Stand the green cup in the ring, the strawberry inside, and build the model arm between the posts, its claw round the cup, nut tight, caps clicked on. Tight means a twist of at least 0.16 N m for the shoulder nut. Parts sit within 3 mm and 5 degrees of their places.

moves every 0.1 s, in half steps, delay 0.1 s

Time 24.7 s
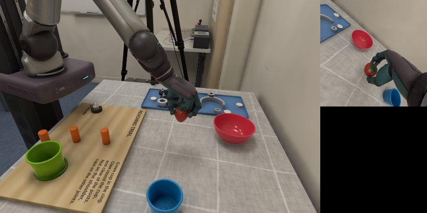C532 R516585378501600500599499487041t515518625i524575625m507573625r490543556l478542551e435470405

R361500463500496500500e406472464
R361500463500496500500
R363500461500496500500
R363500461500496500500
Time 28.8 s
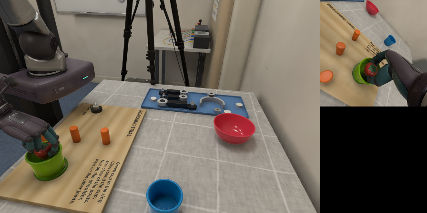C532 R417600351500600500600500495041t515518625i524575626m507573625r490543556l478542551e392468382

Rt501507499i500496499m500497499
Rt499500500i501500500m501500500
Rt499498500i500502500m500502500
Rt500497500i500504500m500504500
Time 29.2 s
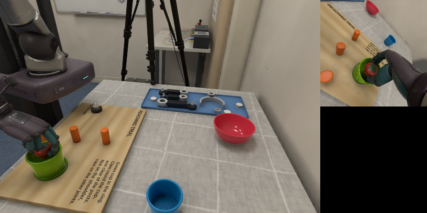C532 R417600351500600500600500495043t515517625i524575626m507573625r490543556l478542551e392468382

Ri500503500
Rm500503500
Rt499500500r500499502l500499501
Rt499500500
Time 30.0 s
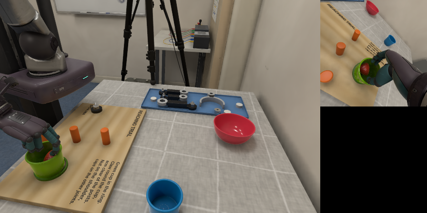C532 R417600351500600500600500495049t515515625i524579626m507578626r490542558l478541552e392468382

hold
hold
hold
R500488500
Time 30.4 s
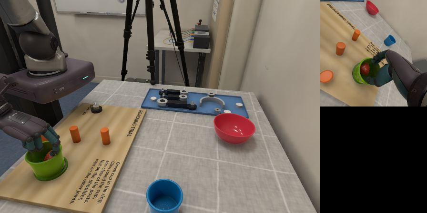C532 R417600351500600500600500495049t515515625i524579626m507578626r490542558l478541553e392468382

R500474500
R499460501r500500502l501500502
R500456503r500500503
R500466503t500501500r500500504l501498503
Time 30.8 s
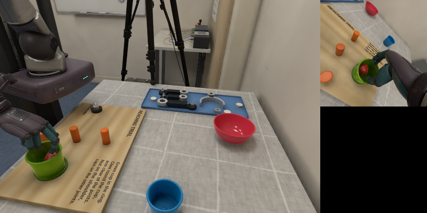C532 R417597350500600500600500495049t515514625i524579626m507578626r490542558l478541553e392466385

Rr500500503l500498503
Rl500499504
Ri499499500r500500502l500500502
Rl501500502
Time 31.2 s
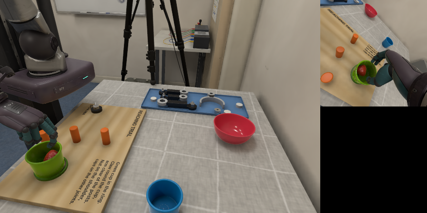C532 R417593351500600500600500495049t515515625i524579626m507578626r490542563l478539557e393464389

Rr500500502
Rr500499501 B498502505
Rr500499501 B491507518
B482513536
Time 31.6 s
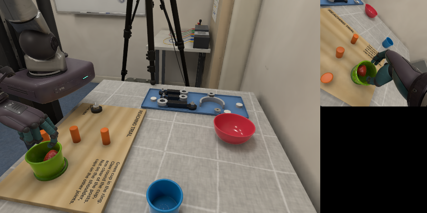C532 R418593351500600500600500496048t516515625i523578626m507578626r490541565l479539559e393464390

Rr500499501 B474519552
B470522561
B470522561
B474519553
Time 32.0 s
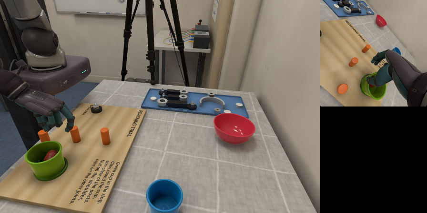C532 R422593370500600500599500512048t516515625i523578626m507578626r490540566l479539559e392464402

B482513538
B491506519
hold
hold
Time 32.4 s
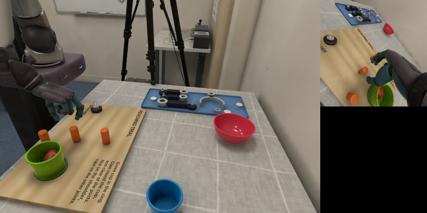C532 R423593382500600500598500521048t516515625i523578626m507578626r490540566l479539559e390464413

hold
hold
hold
R519498515t500502500i500499500m499499500
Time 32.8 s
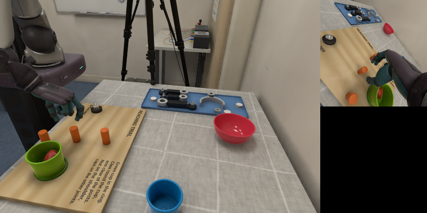C532 R424593381500600500598500521048t516515625i523578626m507578626r490540566l479539559e390464412

R542498532t500506499i500497499m499497499r500500499l500500499
R573498554500496500500t499504500i500497500m500496500r499500500l500500501
R593498570500488500500t500504500i500497500m500497500l500501500
R608498580500476500500t500499500i500501500m500501500r500500501l500500501
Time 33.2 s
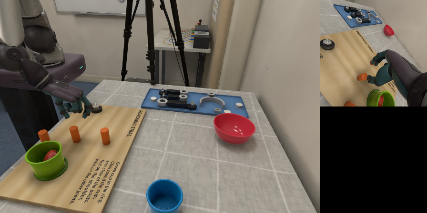C532 R431593386500600500598500522041t515520624i523575625m506575625r490540566l479539560e392463414

R613500586500466500500t500499500i501500500m500499500
R616500587500458500500m500499500
R618500586499452498500i500499500m500499500
R618498586499452498500
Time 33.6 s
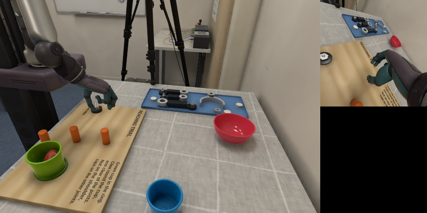C532 R450593400499600500592501540041t515519624i524575625m506574625r490540566l479539560e398463416

R619498588499452498500
R617498589502452499500
R617498589502452499500
R618498586502450499500
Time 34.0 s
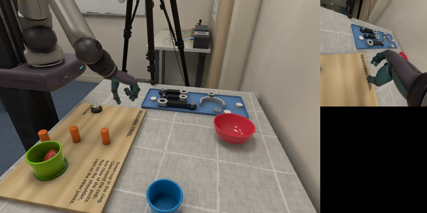C532 R470593414499600500577500564040t515519624i524575625m506574625r490540566l479539560e407466416

R618498586499450498500
R618498586499452498500
R617498589499452498500
R616498587502452499500e593552524
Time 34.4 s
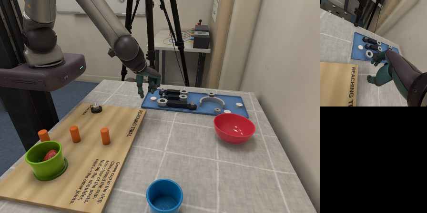C532 R490593429500600500556500583040t515519624i524575625m506574625r490540566l479539560e421472416

R616502587502452499500
R614510584500452500500
R608524580499454498500
R589544568499460498500
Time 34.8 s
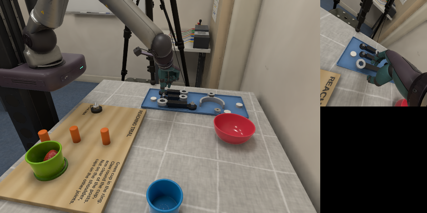C532 R509593443499600500531500595040t515519624i524575625m506574625r490540566l479539560e437481421

R566562550501470497500
R537570530502480499500
R517564514
R504544503
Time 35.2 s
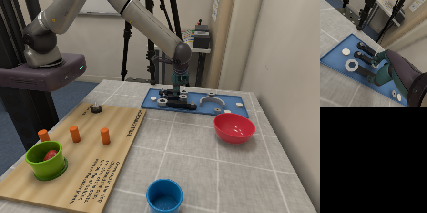C532 R520603451499600500514500599040t515519624i524575625m506574625r490540566l479539560e450495424

R500522500499498498500
hold
hold
hold
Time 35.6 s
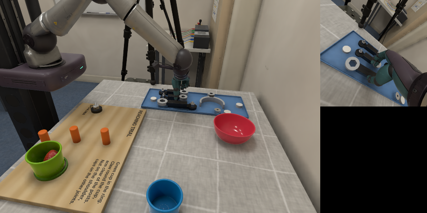C532 R520608452500600500513500599040t515519624i524575625m506574625r490540566l479539560e453499423

hold
hold
R498498496
R498496496
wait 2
R497498499
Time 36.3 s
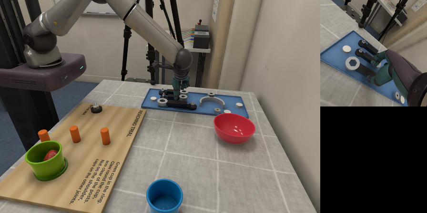C532 R520607451500600500513500599040t515519624i524575625m506574625r490540566l479539560e453499423

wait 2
R496514500
R494530501
R494544501
R496546500
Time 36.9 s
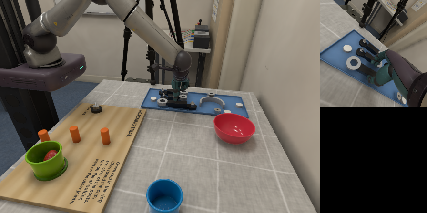C532 R520610451500600500513500599040t515519624i524575625m506574625r490540566l479539560e453500423

R496542500e516528500
R497534499e513522502
R497522499
hold
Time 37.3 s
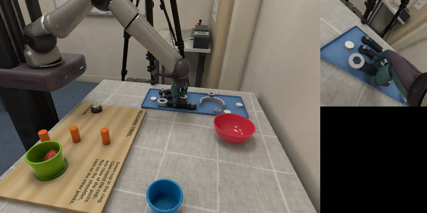C532 R519617451500600500513500599040t515519624i524575625m506574625r490540566l479539560e455504422

hold
hold
Rt500505500i500495500m500495500
hold
Ri500495500m500495500
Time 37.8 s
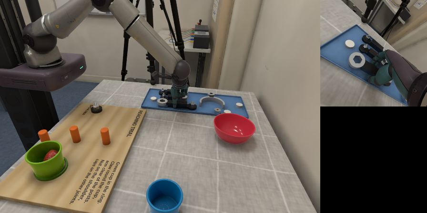C532 R519618451500600500513500599033t515523624i524571625m506570625r490540566l479539560e456505422

Rt500504500i500495500m500495500
Rt500504500i500495500m500495500
Rt500504500i500495500m500495500
Rt500499500i500497500m500500499
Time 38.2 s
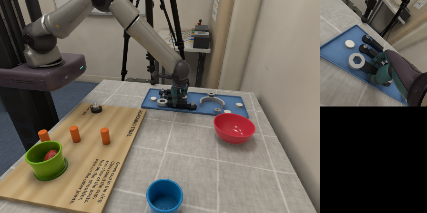C532 R519618451500600500513500599026t515525625i524566626m506566626r490540566l479539560e456505422

Rt501512497i499495499m500495498r500500499l500500498
Rt502526491i498490496m500489495r500500497l501500497
Rt503534486i498485494m499484493
Rt503532487i498484494r500500497l501501497
Ri498483494m499484493r500500497
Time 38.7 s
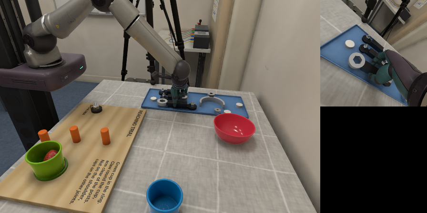C532 R519618451500600500513500599022t515528624i523565625m506565625r490540564l479539557e456505422

R498494501r500500497l500500498
R498474501r500500497l500500498
R497446499
R492410498500502500500r500501497l500501498
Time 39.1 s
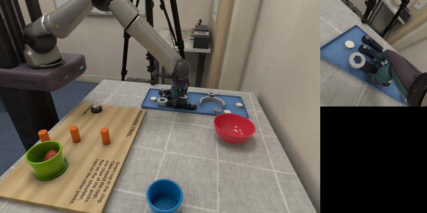C532 R519616451500600500513500599022t515528624i523565625m506565625r490540560l479540554e456505422

R483386493500504500500
R458378486500510500500
R431388478500518500500r500501498l500501498
R399416469500524500500e403396498
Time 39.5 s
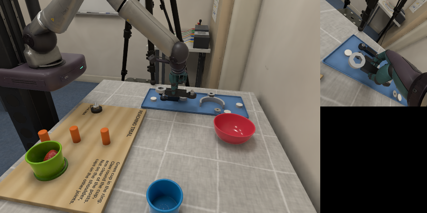C532 R516599450500600500516500599022t515528624i523565625m506565625r490541558l479541552e449493423

R379446461500528500500e397406495
R366474459500528500500r499502499e400420493
R361488457500530500500e401434490
R359496458501530502500e403442494
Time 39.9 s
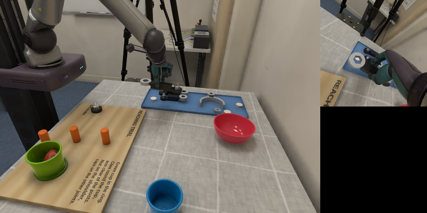C532 R497590444501600500531500595022t515528624i523565625m506565625r490543556l478541551e432477422

R358498457501530502500e403448498
R358500457501528502500e406454503
R358500457500528500500e407458510
R359500458500528500500
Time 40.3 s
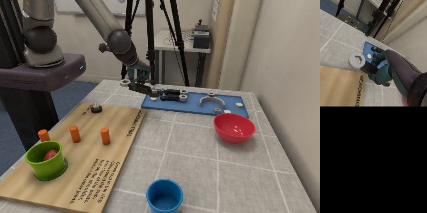C532 R473590437500600500547500588022t515528624i523565625m506565625r490543556l478541551e416468421

R363504458500528500500
R375512463499526503500
R392522470499520503500
R422534479499514503500
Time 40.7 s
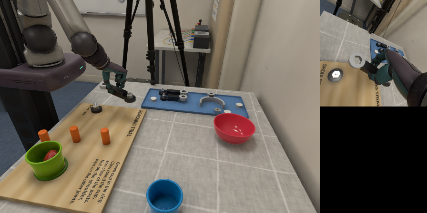C532 R452591430500600500560500580022t515528624i523565625m506565625r490543556l478541551e402462423

R451540486500508500500
R476532493
hold
R496506500
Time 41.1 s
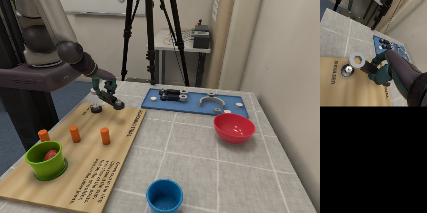C532 R444597428500600500564500577022t515528624i523565625m506565625r490543556l478541551e401463419

hold
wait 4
R500500500
hold
hold
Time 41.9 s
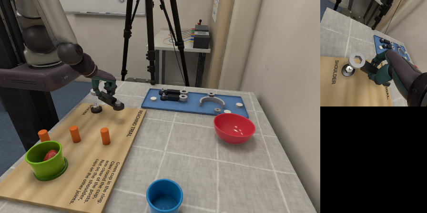C532 R443598428500600500564500577022t515528624i523565625m506565625r490543556l478541551e401464418

hold
R491514491499500498500
R484532484498500496500
R481550483
R485556485498500496500
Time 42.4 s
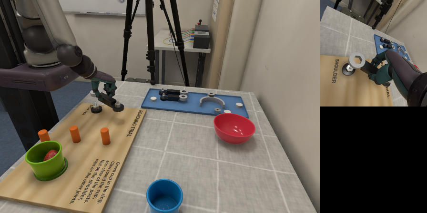C532 R443600427501600500564500577022t515528624i523565625m506565625r490543556l478541551e402465416

R492554493
R495544496
R497528499
hold
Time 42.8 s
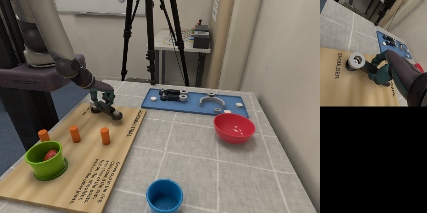C532 R441609425502600499564499577022t515528624i523565625m506565625r490543556l478541551e406472404

hold
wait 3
R498500501
R499504503500498500500
R499508503
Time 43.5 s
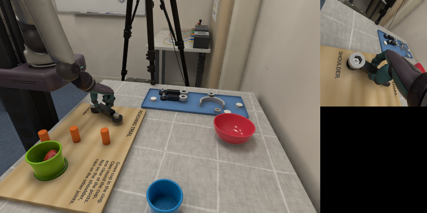C532 R441610425502600499564499577022t515528624i523565625m506565625r490543556l478541551e407473402

R500510500
R500512500
R500512500
R498512501
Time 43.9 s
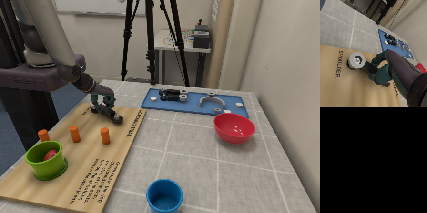C532 R441612425502600499563500577022t515528624i523565625m506565625r490543556l478541551e407475400

R498512501
R498514501
hold
R500506500
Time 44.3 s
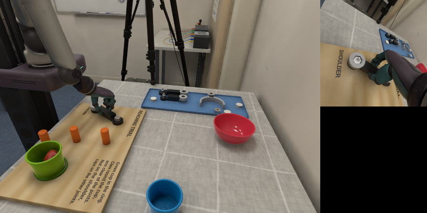C532 R441614425502600499563499577022t515528624i523565625m506565625r490543556l478541551e408477397

hold
hold
R498500501
hold
